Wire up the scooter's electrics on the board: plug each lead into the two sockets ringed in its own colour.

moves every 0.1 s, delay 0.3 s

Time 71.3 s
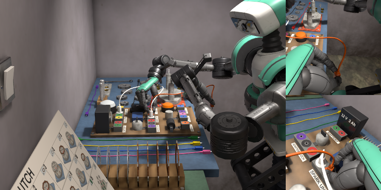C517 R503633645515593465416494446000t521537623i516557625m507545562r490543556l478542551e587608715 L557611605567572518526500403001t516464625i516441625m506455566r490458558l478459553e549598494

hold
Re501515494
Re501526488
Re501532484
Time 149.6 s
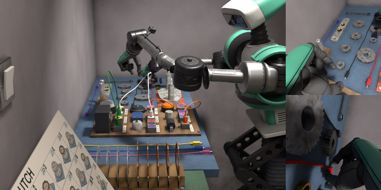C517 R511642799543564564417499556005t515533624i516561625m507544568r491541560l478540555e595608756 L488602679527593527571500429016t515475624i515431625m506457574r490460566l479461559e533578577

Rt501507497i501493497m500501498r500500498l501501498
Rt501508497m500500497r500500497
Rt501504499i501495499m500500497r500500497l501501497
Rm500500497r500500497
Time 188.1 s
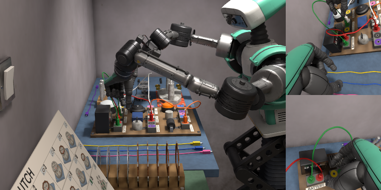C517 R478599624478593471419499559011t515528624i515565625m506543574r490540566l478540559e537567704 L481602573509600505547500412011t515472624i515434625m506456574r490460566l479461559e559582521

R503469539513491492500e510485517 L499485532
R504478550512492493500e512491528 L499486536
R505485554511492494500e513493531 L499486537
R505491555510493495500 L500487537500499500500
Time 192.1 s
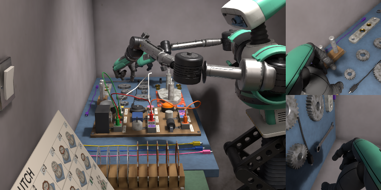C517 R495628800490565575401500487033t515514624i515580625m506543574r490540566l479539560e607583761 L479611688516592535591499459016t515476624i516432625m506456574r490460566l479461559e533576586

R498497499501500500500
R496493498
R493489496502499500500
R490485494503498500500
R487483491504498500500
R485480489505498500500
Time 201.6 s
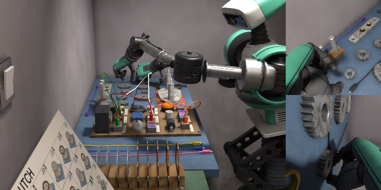C517 R495642799491564576401501488004t515534624i516563624m506544566r490541559l479541553e603625747 L479611688516592535591499459016t515476624i516432625m506456574r490460566l479461559e533575586

hold
Rt501502500
Rt501503500i501496499
hold
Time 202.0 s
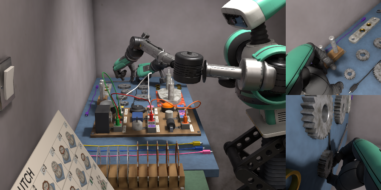C517 R495642799491564576401501488003t515535623i515562625m506544566r490542559l479541553e603626747 L479611688516592535591499459016t515476624i516432625m506456574r490460566l479461559e533575586

Rt500504499r500501499
Ri500495499m500500499
hold
Rl500500499
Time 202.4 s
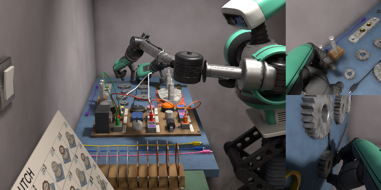C517 R495642799491564576401501488003t515535624i516562625m506544566r490542559l479541553e603626747 L479611688516592535591499459016t515476624i516432625m506456574r490460566l479461559e533575586

R499494499i501496499 L500498499
R497484496m500500501l500500501 L500496498
R492471494l500500501 L500493496
R486461491 L501491494
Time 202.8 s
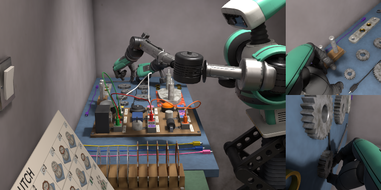C517 R495642799491564576401501488002t515535624i515561625m506544565r490542558l479541553e603626747 L479611688516592535591499459016t515476624i516432625m506456574r490460566l479461559e533575586

R482454489r499499501 L501490492
R483450486 L501489491500498500500
R487447483500499501500 L501490489500497500500
R493446479 L502491488500496500500
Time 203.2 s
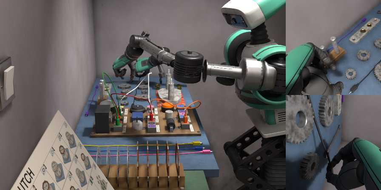C517 R492633797491564576401501488001t515536623i516560625m507544565r490542558l478541553e599622749 L479608686516592535591500459016t515476624i516432625m506456574r490460566l479461559e533574584

R497446476 L501495487500496500500
R499447475499500500500 L501500487500496500500
R500448474e478483500 L501507488500496499500
R500449473 L501511491500497499500
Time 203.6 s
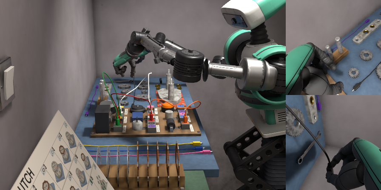C517 R486612790490564576401500487001t515536623i516560625m507544565r490541559l478541553e591614752 L479605682515592536593500462016t515476624i516432625m506456574r490460566l479461559e533572580

R500450470t501502500 L500512493500497500500
R501451468 L501512495
R501453465 L501513496500498500500
R501454463t501504499 L501514497
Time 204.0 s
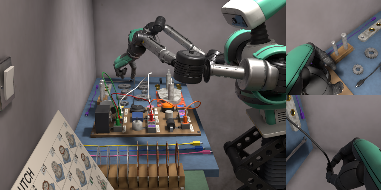C517 R486594781490564576401500487001t515536623i516560625m507544565r490541559l478541553e582607752 L479606678514592536594499467016t515476624i516432625m506456574r490460566l479461559e533573576

R501456461 L500514498499498500500e500502498
R500459459 L500514498e500501498
R499462457 L501513499500499500500
R499463455t501503499 L501514498
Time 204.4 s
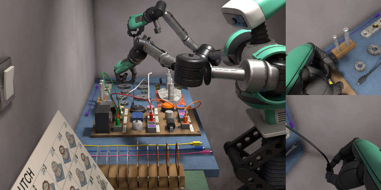C517 R486575768491565576401500488002t515535624i516560624m507544565r490541559l478541553e570599749 L479611676512592537595499470016t515476624i516432625m506456574r490460566l479461559e533575573

R498467454 L500514498500499500500
R497472455 L500513499
R496477458500499500500e482476481 L500511500500499500500
R496480461e492469490 L500510500
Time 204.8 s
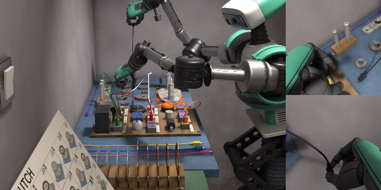C517 R486557749491565576401500488001t515536624i516560624m507544565r490541559l478541553e557591741 L480618676512592537596499471016t515476624i516432625m506456574r490460566l479461559e533576573

R496484464e500465498 L500509500500499500500
R497488468500500500500t501504499i500496499e502467498 L501508500
R497492472t501505499i500495499r500501499e501473496 L501508499
R496492475t501504499i500496499m500501499l501500499e499478493 L500505500
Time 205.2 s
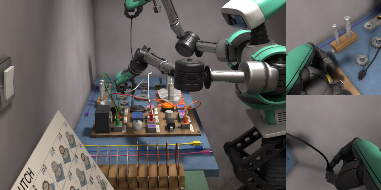C517 R484547732490564576401500487001t515536624i516560624m507544565r490541559l478541553e549580733 L479623675512592537596499473016t515476624i516432625m506456574r490460566l479461559e533579573

R497495478t501503499m500501500e499485494 L500507500
R498496482e498487493 L500504500
R498498487t501504499m500500501e499490495 L500503500
R499498490l500500501 L501501500500499501500
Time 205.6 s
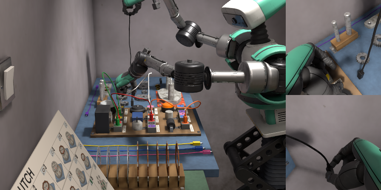C517 R483543720491564576401500487001t515536624i516560625m507544565r490542558l478541553e550569732 L479626675512592537596499473016t515476624i516432625m506456574r490460566l479461559e533580572

R500500494
R500502497
R500503500
hold
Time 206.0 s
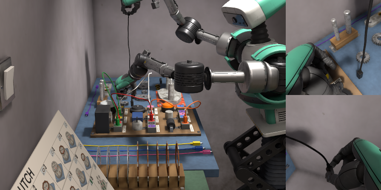C517 R482542714490564576401500487001t515536624i516560625m507544565r490542558l478541553e549565729 L479627675511592537596499474016t515476624i516432625m506456574r490460566l479461559e533580573

hold
hold
hold
R500501500 L501501500499497498500
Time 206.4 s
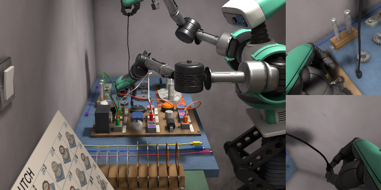C517 R482543714490564576401500487001t515536624i516560625m507544566r490542558l478541553e549565729 L479627675511592537597499474016t515476624i516432625m506456574r490460566l479461559e533580573

R500502500 L502501500499493497500
L505503501498489496500
L507506503497487496500
L508509506497486496500
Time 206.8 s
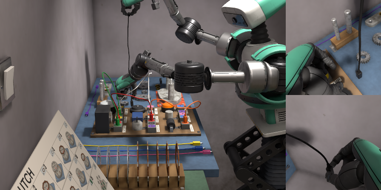C517 R482543714490564576401500487001t515536624i516560625m507544566r490542558l478541553e549565730 L479628675511592537597498475016t515476624i516432625m506456574r490460566l479461559e533580573

L507510509498487496500
L505511513499490496500
L503510515499493497500
L502507510
